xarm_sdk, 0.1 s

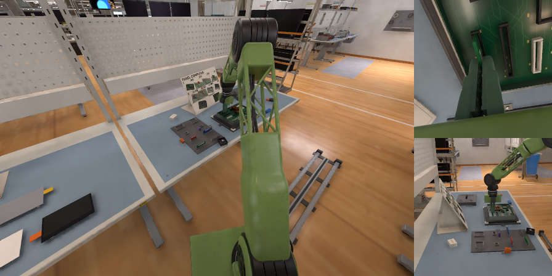R 934 -108 49, 0 0 -100, -86 -51 0, 3. Base. Camera 23 181 618, 74 -12 -66, -16 -99 0
arm.set_servo_cartesian([933.7, -107.8, 49.1, -179.8, -0.1, -59.2])
arm.set_gripper_position(22)
base.move(0.0, 0.0, 0.0)

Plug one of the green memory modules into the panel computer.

arm.set_servo_cartesian([932.8, -107.7, 49.0, -179.8, -0.1, -59.2])
arm.set_gripper_position(106)
base.move(0.0, 0.2, 0.0)
